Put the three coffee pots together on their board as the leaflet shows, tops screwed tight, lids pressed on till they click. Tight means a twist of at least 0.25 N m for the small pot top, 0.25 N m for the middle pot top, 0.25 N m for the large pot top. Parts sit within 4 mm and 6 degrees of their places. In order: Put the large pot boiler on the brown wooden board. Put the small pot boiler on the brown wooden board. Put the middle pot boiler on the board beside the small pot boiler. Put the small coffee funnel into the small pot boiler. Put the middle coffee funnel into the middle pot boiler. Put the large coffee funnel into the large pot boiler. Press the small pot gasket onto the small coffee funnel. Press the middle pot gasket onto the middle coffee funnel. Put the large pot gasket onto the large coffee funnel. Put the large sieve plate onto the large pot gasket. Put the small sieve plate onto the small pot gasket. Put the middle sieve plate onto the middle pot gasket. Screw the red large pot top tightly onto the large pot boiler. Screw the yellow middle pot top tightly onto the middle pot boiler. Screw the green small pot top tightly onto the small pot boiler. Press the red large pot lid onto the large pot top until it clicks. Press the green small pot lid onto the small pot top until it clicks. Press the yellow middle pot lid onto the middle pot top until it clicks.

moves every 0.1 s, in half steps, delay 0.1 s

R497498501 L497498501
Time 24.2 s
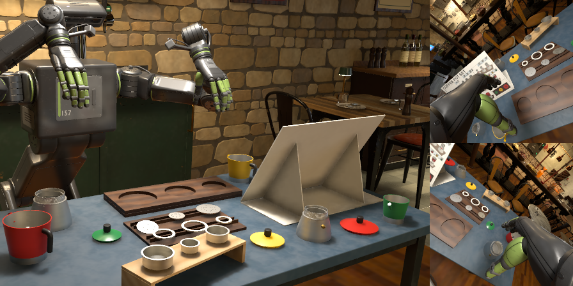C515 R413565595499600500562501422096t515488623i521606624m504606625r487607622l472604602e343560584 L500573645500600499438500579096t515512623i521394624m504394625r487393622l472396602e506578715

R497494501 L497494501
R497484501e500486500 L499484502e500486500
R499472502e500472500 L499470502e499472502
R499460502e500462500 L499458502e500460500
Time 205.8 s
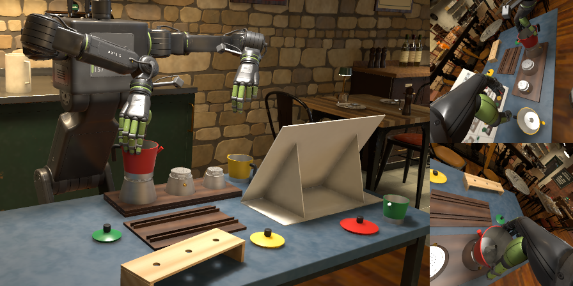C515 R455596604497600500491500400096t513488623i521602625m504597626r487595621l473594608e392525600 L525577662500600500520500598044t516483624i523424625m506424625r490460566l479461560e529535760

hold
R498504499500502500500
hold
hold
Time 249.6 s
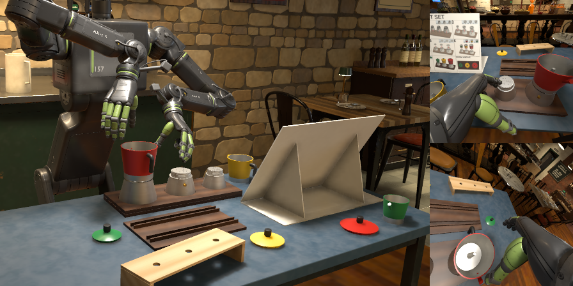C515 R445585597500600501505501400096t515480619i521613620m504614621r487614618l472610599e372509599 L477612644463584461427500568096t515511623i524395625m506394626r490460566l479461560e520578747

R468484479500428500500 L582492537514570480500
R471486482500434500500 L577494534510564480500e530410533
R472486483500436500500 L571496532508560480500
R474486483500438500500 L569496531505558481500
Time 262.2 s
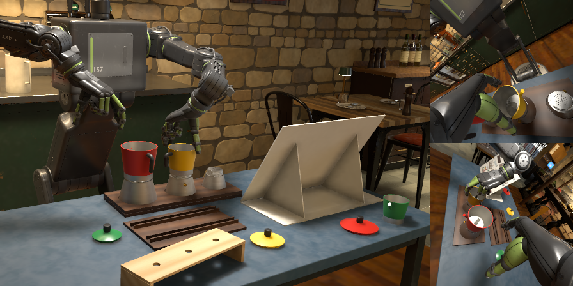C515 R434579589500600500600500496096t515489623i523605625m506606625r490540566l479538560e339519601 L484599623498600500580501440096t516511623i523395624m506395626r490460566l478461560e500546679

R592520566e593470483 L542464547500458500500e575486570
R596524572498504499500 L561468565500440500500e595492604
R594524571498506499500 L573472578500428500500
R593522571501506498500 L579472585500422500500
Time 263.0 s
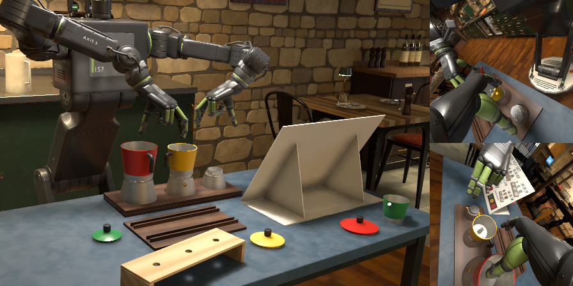C515 R475590617500600500599500489096t515489623i523605625m506606625r490540566l479539560e385512601 L512586651500600499595501532096t516511623i523395624m506395626r490460566l478461560e531542734

R547522533 L576474581500420500500e500482631
R523518518 L576474581501420498500e488478629
R506510507 L573472578503420499500
L565476571502428501500
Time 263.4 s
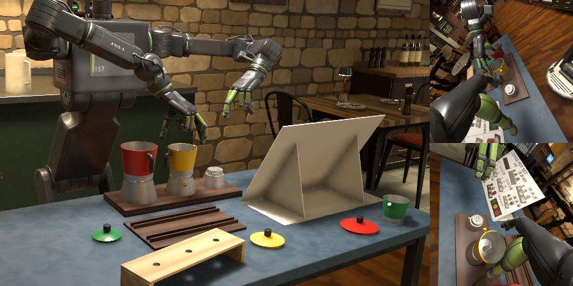C515 R484595623499600500599501488096t515489623i523605625m506606625r490540566l479539560e393515602 L528581667500600499565501576096t516511623i523395624m506395626r490460566l478461560e530539757

R496498500 L556480561500440500500
L541486544500458500500
L525490525500474500500
L509494510501488498500
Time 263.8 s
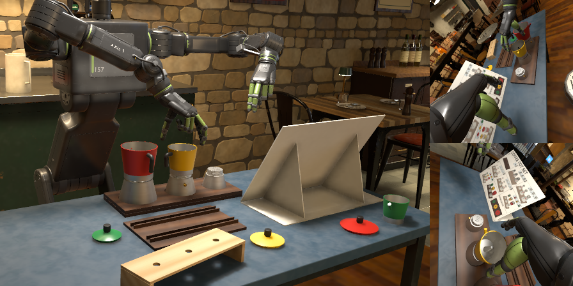C515 R484595623499600500599501487096t515489623i523605625m506606625r490540566l479539560e394515602 L541577680500600499525501597096t516511623i523395624m506395626r490460566l478461560e525537773

L499496502501496498500
hold
hold
hold
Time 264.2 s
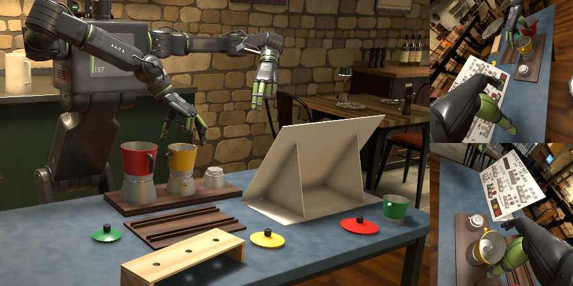C515 R484595623499600500599501487096t515489623i523605625m506606625r490540566l479539560e394515602 L542577681500600500520500598096t516511623i523395624m506395626r490460566l478461560e524537775

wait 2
R496498499
L494498498
R496498499
L494496500
L496496500
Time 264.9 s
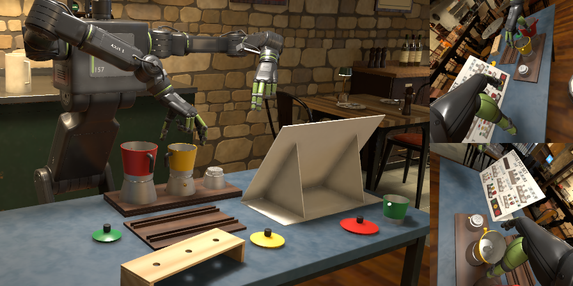C515 R484595623499600500599501487096t515489623i523605625m506606625r490540566l479539560e393515602 L542577681500600500520500598096t516511623i523395624m506395626r490460566l478461560e524537775

hold
hold
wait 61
R497502501
R497506503501502498500
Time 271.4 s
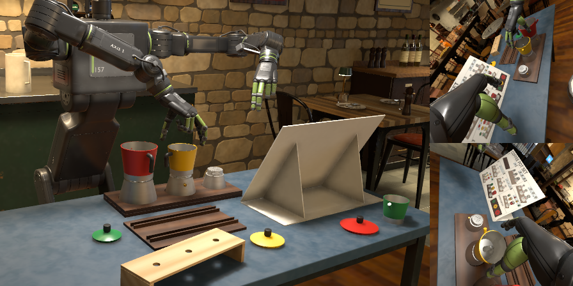C515 R484595623499600500599501487096t515489623i523605625m506606625r490540566l479539560e394516602 L542577681500600500520500598096t516511623i523395624m506395626r490460566l478461560e524537775

R497514503
R497520503
R497524503
R497524501
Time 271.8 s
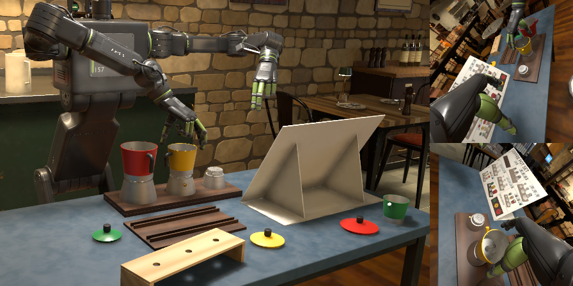C515 R484599623500600500599500487096t515489623i523605625m506606625r490540566l479539560e394518602 L542577681500600500520500598096t516511623i523395624m506395626r490460566l478461560e524537775

R497518501
R497510501t500510501i500493501m500494500
R496504500t500517501i500486501m500488500
R496500500499502497500i500487500m500488500
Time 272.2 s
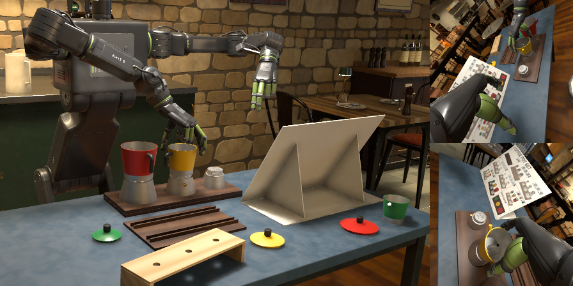C515 R484603624500600500599500487093t515494624i523600626m506603625r490540566l479539560e395521601 L542577681500600500520500598096t516511623i523395624m506395626r490460566l478461560e524537775

R497498501499504497500t500506500i500490499m500488500
R497498501500506500500t500507501i500499500m500499500l500500499
R498500499500518500500t501519501i500493502m500494500r500500497l500500497
R497502501500536500500t503533498i499488502m500489500l501500497e516508504
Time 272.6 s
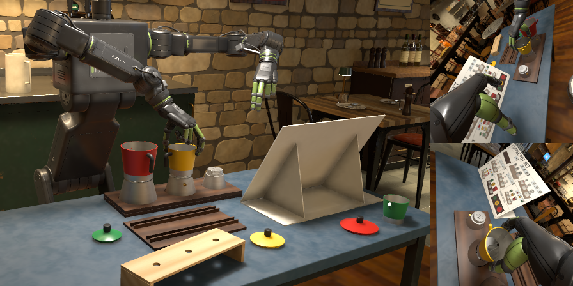C515 R484603623500600500598500479078t514501624i524594625m506594625r490540566l478539559e395522601 L542577681500600500520500598096t516511623i523395624m506395626r490460566l478461560e524537775

R497502501500566500500t503535497i499484501m500486499r500500497
R500504500501594498500t504534496i498482501m500484499r500500497l501501497e559514525
R500504500501610498500
R498502499498616499500r500500497
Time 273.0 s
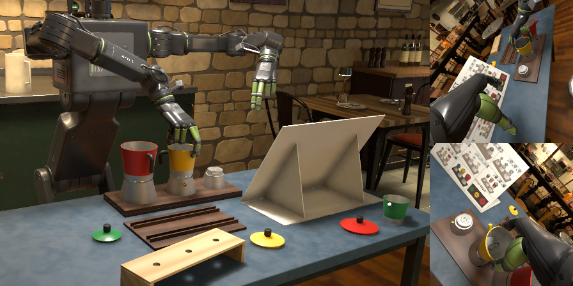C515 R484603624501600501567500425075t514503624i524594626m506593625r490540562l479540555e406525606 L542577681500600500520500598096t516511623i523395624m506395626r490460566l478461560e524537775

R498502499499614502500t504534496r500500497l500500498e584524554
R498502499500606500500
R496502500498580499500r500501497l500500498
R496502500499550502500e528540522
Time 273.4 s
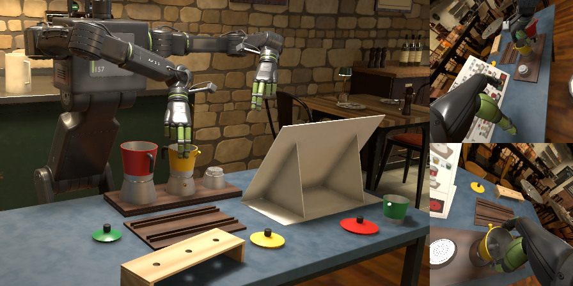C515 R484604624501600500504500400075t514504624i524594626m506594625r490540559l479540554e418529614 L542577681500600500520500598096t516511623i523395624m506395626r490460566l478461560e524537775

R496502499499526502500r500501498l500501498
hold
hold
R496502499500500500500r500501499l500501499
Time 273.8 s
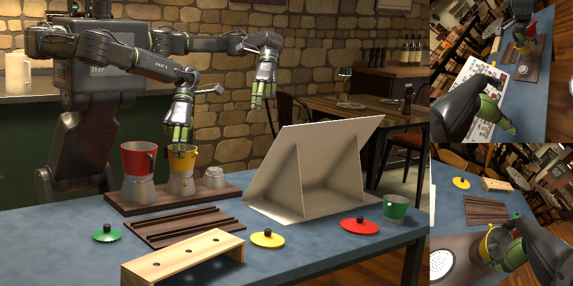C515 R484604624500600499487499401075t515504624i524594626m506594625r490541557l478541552e421534616 L542577681500600500520500598096t516511623i523395624m506395626r490460566l478461560e524537775

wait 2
R496500499500498500500t502517500i499491501m500492500
R496496499t499500500i500500501m500499500r500499500l500499500e495508496
R496486499500496500500t500498500i500502500m500502500e497504497
R496476499500488500500t500497500i500504500m500504500e490490492
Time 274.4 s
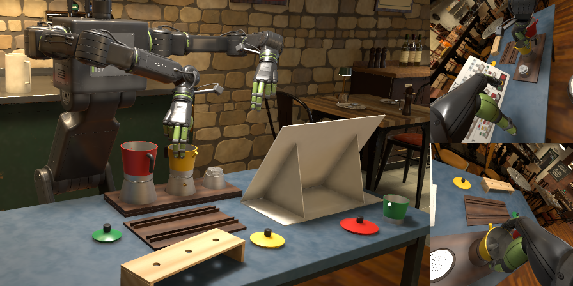C515 R484603624500600499488499401077t515502624i524595626m506594626r490542556l478542551e421534616 L542577681500600500520500598096t516511623i523395624m506395626r490460566l478461560e524537775

R498464499500464500500t500489500i500509499m500511500r500499502l500500501
R497464501500438500500t501486498i500509498m501513499r500499506l501499503e457478466 L495496502500500500500
R496476500500414500500m501509500r500499505l501499506e438484454
R496488499500400500500t500497499i500501500m501502500l501499505e428486453
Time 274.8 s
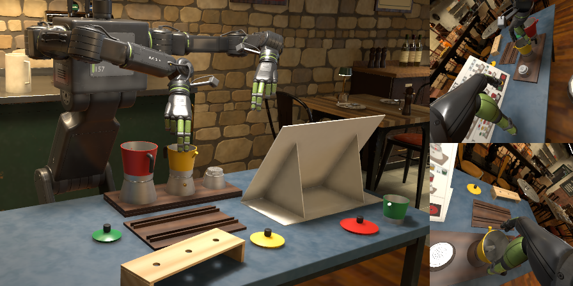C515 R484597624500600499523499403096t515489623i524604624m506606625r491540560l478540553e412530609 L542577681500600500520500598096t516511623i523395624m506395626r490460566l478461560e524537775

R496494499502394501500m500498500r499501504e419488453
R498498499502394501500t500502501l500500502 L498498499
R497500501500402500500r500501503l500500502e433500469
R497500501500412500500r500500502
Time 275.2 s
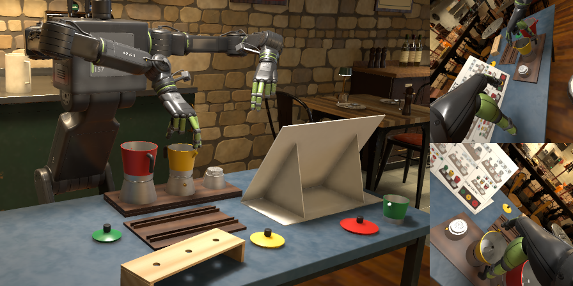C515 R484596623499600500580500440096t515487623i524605625m506606625r490540564l478540557e399528602 L542577681500600500520500598096t516511623i523395624m506395626r490460566l478461560e524537775

R497500501502420501500
R498500499503428499500l501499501
R498498499503434499500
R498498499500436500500
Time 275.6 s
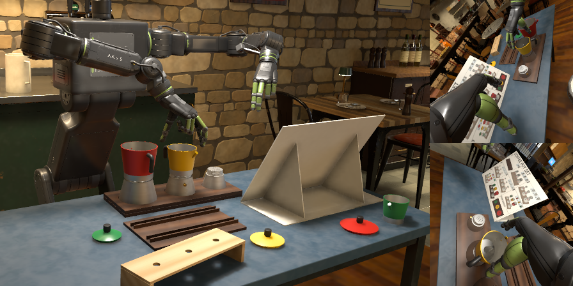C515 R484596624500600500600501503096t515489623i524605625m506605625r490540566l479539559e390529598 L542577681500600500520500598096t516511623i523395624m506395626r490460566l478461560e524537775

R498498499500434500500e505548498
R497498501501432498500e506576500
R497500501501430498500e518588509
R496508500500418500500e544592524
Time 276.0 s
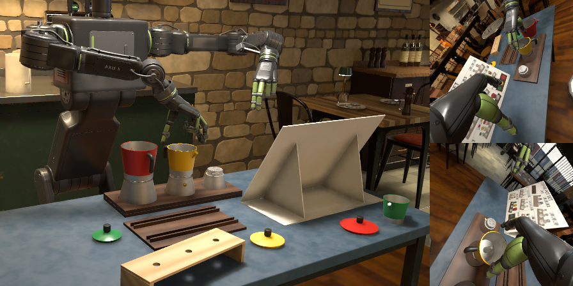C515 R484596623500600500589500545096t515489623i524605625m506605625r490540566l479539559e390538598 L542577681500600499520500598096t516511623i523395624m506395626r490460566l478461560e524536775

R498508499499406502500e567560537
R497520501499406502500e584526544
R499528502500414500500e584508548
R497526501500440500500
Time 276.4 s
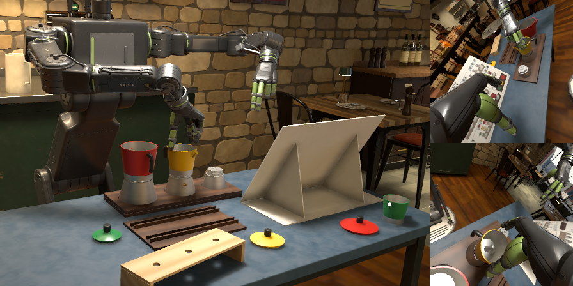C515 R484600623500600500536500593096t515489623i524605625m506605625r490540566l479539559e407552607 L542577681500600500520500598096t516511623i523395624m506395626r490460566l478461560e524537775

R496516500498468499500t500504501i500496501m500495500
Rt500512501i500488501m500488500
R496500499i500488500m500488500
R498498499498502499500t499512500i500490499m500488500
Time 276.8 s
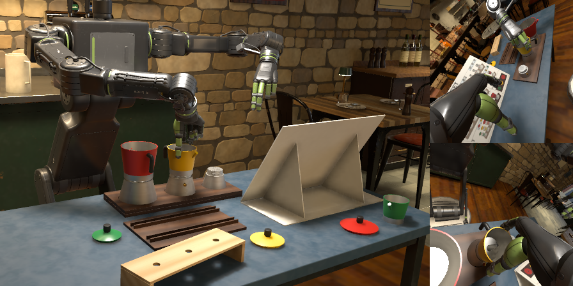C515 R484603623500600501516499599092t516493624i524599626m506600625r490540566l479539559e411552609 L542577681500600500520500598096t516511623i523395624m506395626r490460566l478461560e524537775

R497498501500504500500t499502500i500501500m500499500
R497500501500516500500t500514502i499496502m500495500r500500498l500501498
R497502501500532500500t501527501i499489502m500489500r500500497l500500497
R496504500498560499500t503533499i499485501m500486499
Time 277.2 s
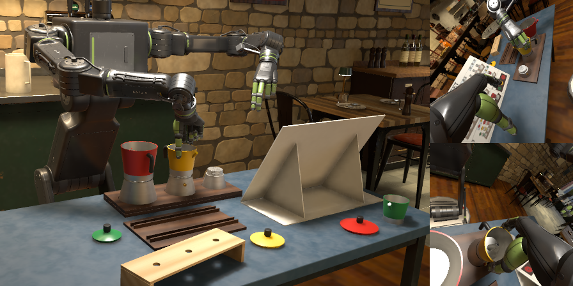C515 R484604623500600500521500598079t514499624i524594626m506593625r490540565l479539559e409553609 L542577681500600500520500598096t516511623i523395624m506395626r490460566l478461560e524537775

R496504500498586499500t502532498i499483500m500485498r500500497l501500498e423506461
R496504500500592500500m500485498r500500497l501501498
R497504501501586498500l501501498
R499502504501582498500t503531498r500500497l500500498
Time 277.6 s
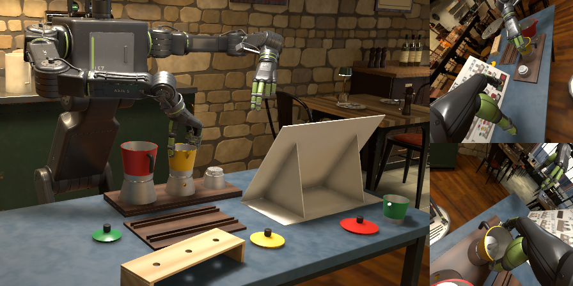C515 R484604623500600499575501567075t515502625i524593626m506592625r490540561l479540555e392553600 L542577681500600500520500598096t516511623i523395624m506395626r490460566l478461560e524537775

R499502504500578500500l500500498
R499502504500576500500
R497504503500578500500r500501498l500501498
R497504503501580498500
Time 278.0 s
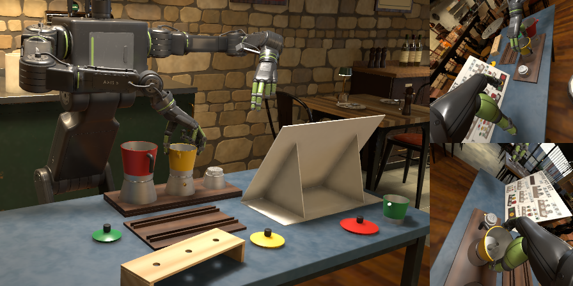C515 R484604623499600500598501521075t515502625i524592626m506591625r490540559l479540553e388550598 L542577681500600500520500598096t516511623i523395624m506395626r490460566l478461560e524537775

R499502502501580498500
R499502502500588500500t504532498r500501498l500501499
R501502503498602499500
R501502503498608499500
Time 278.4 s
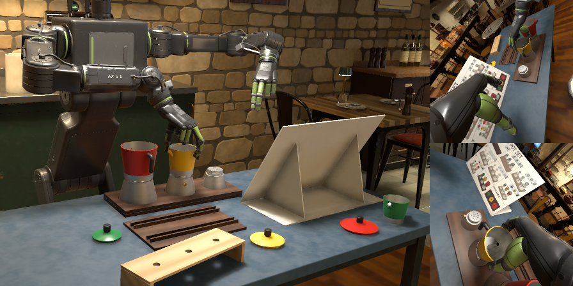C515 R484604623499600501592501461075t514502625i524592626m506591625r490541557l478541552e392551600 L542577681500600500520500598096t516511623i523395624m506395626r490460566l478461560e524537775

R499504502498610499500t505532498m499485499r499502499e581520545
R498504499498610499500
R499504502500606500500e580498553
R497504501500586500500e569476544
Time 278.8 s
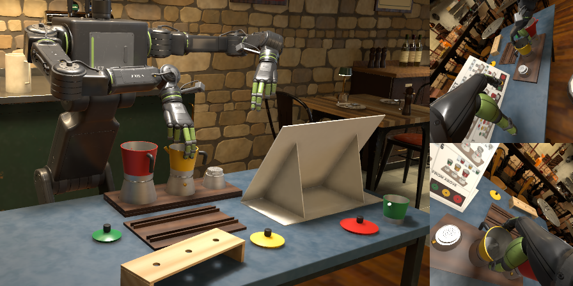C515 R484604623500600501535501406075t515502625i524592626m505591625r490543556l478542551e408556609 L542577681500600500520500598096t516511623i523395624m506395626r490460566l478461560e524537775

R497504501497558501500e548472532
R497504501499532502500
R498502499500512500500
hold
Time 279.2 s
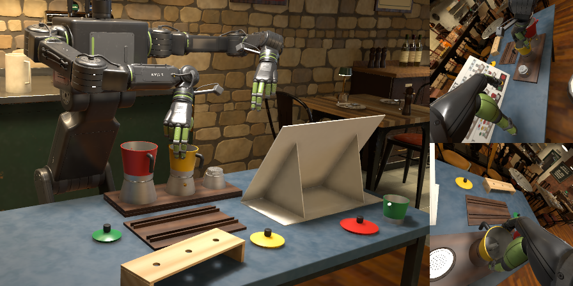C515 R484604624500600500489500401075t515502625i523593626m505591625r490543556l478542551e418552615 L542577681500600500520500598096t516511623i523395624m506395626r490460566l478461560e524537775

hold
hold
Rt504530498m501486498
Rt502514501i499493501m500493500e506492502
R498498499500498500500t500499500i500501500m500500501
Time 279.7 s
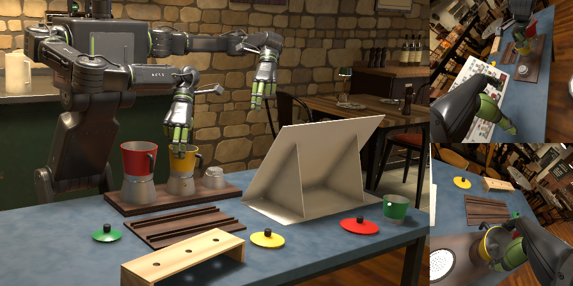C515 R484604623500600500488500401075t515502625i524593626m505591625r490543556l478542551e418551615 L542577681500600500520500598096t516511623i523395624m506395626r490460566l478461560e524537775

R498488499500496500500t500498500i500502500m500502500e503484499
R498476499500488500500t500496500i500504500m500504500e495478491
R497466501500464500500t500489499i500508500m500514499r500498502l500499502e479470477
R495466502500436500500t500488498i500508500m501515500r500499504l501497503e459468462
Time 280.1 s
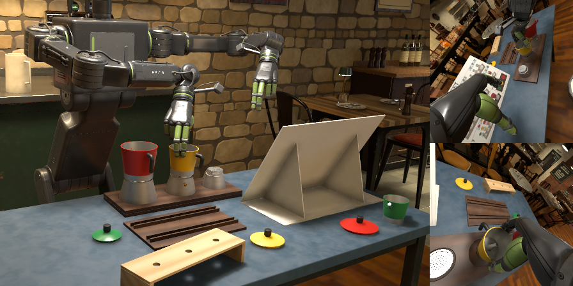C515 R484602623500600500493500400082t515498625i523596626m505594625r490543556l478542551e418548614 L542577681500600500520500598096t516511623i523395624m506395626r490460566l478461560e524537775

R494474500500414500500t500491498i500506499m501510499r500498507l501498505e439470452
R496486499500400500500t500498499m501502500l500499503e428480453
R496494500500394500500t500501500m500498500r500500504l500500502e419486453
R496498500500394500500r500500502l500500502
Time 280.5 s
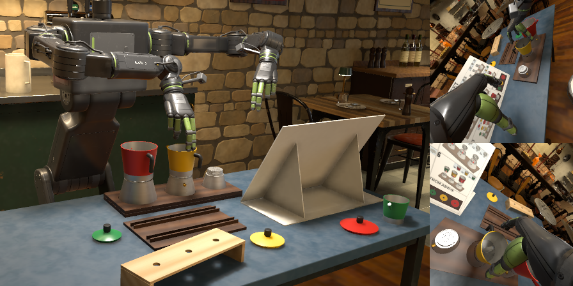C515 R484597623499600500551500414096t515488623i523605625m506608625r490541562l478539556e406542605 L542577681500600500520500598096t516511623i523395624m506395626r490460566l478461560e524537775

R496500500502398501500r500500502
R497494501503404499500r500500502l501500502e443492480
R497498501501412498500r500500502l501500502 Le503494499
R498498499501420498500
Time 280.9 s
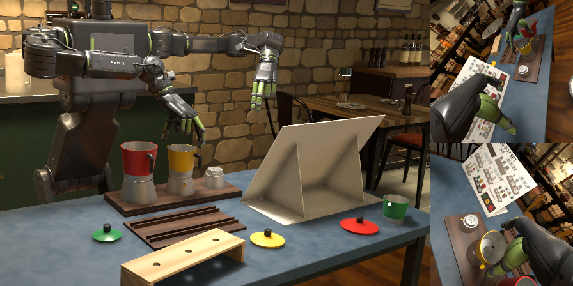C515 R484596624499600499598501482096t515489623i523605625m506606625r490541565l478539558e389539598 L542576681500600500520500598096t516511623i523395624m506395626r490460566l478461560e524536775

R496502499502426501500r500499501
R499494497503426499500
R497498501501426498500
R497498501500424500500e533548515
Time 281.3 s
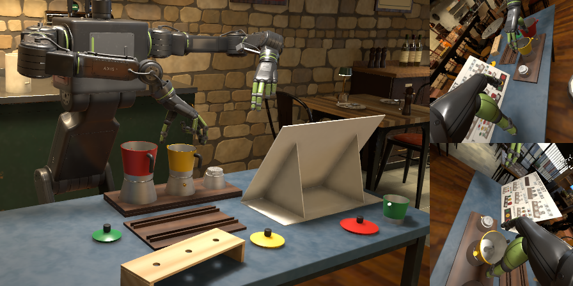C515 R484596623500600500593500538096t515489623i523605625m506606625r490540566l479539559e389543598 L542577681500600500520500598096t516511623i523395624m506395626r490460566l478461560e524537775

R497504501500416500500e552566527
R496512500500404500500
R496520500500404500500
R497526501500412500500
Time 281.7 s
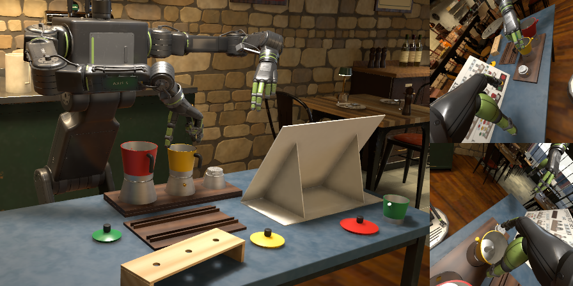C515 R484598623500600500558500581096t515489623i523605625m506606625r490540566l479539559e398552602 L542577681500600500520500598096t516511623i523395624m506395626r490460566l478461560e524537775

R497526503500436500500
R495518502498466499500t500506501i500497501m501496500
R494508498498488499500t500517501i500488501m500488500
Rm500488500
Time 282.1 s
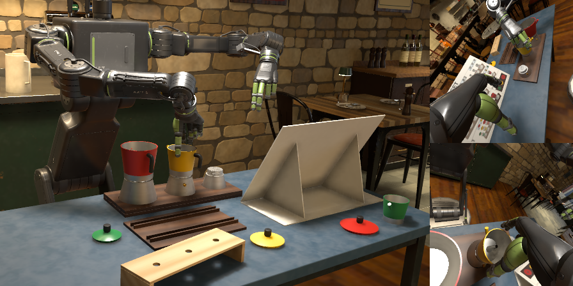C515 R484603624500600501514499599096t515490623i523604625m506605625r490540566l479539559e410554610 L542577681500600500520500598096t516511623i523395624m506395626r490460566l478461560e524537775

R497498501497502501500t500512500i500490499m500488500
R499498504497504501500t500504501i500502500m500499500
R499500504500514500500t500515501i500495502m500494500r500500498l500500499
R497504501501530498500t501528499i499489503m500488500r500500497l500500497
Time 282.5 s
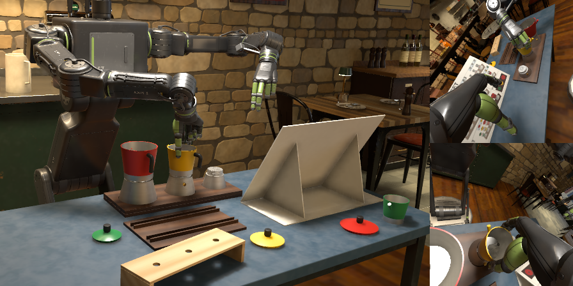C515 R484603624500600499515501599080t515500624i524596626m506595625r490540566l479539559e410554609 L542577681500600500520500598096t516511623i523395624m506395626r490460566l478461560e524537775

R496504499501558498500t502535497i499484501m500485499l501500497e448508469
R496504499500584500500i499485501r500500497
R496504500500594500500t503534496i499484500m500485498r500500497l501501498
R497504501501592498500i499485501m500485499l501501498
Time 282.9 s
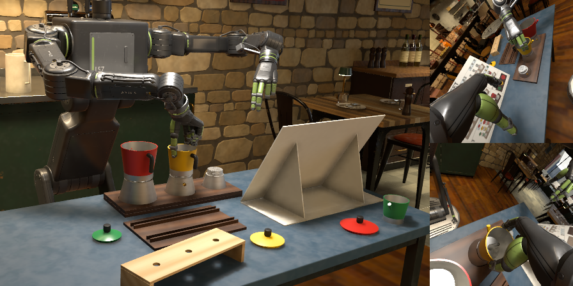C515 R484604623500600499552501585075t515503625i524594626m506593625r490540563l479539556e400555604 L542577681500600500520500598096t516511623i523395624m506395626r490460566l478461560e524537775

R497504501501588498500r500500497l500500498
R499502502500582500500l500500498
R499502502500580500500i498485501r500501497l500500498
R497504501500582500500
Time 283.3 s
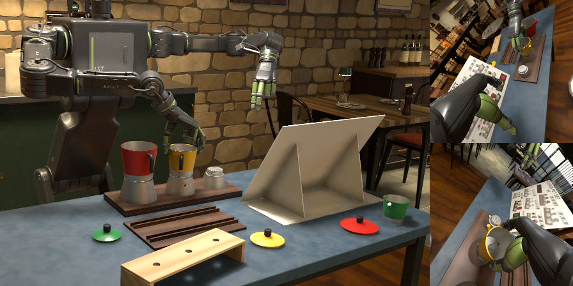C515 R484604623500600500593500536076t515503624i524594626m506594625r490540560l479540554e388553599 L542577681500600500520500598096t516511623i523395624m506395626r490460566l478461560e524537775

R497504501500584500500r500501498l500501498
R498504499500586500500
R500504500500594500500r500501498
R500504500498606499500
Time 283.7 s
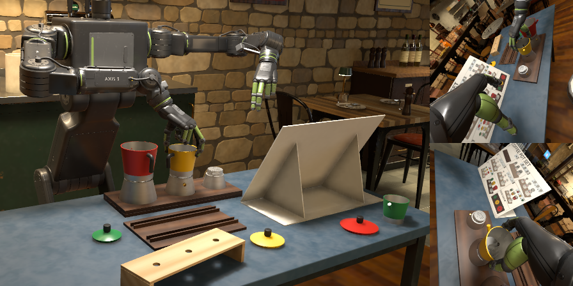C515 R483604623499600500597501475076t515503624i524594626m506594625r490541558l478541552e389554599 L542577681500600500520500598096t516511623i523395624m506395626r490460566l478461560e524537775

R500504500498612499500
R500504500500612500500
R500504500500610500500t504534497r499502499l500501500e588510556
R498504499499604502500e584476550
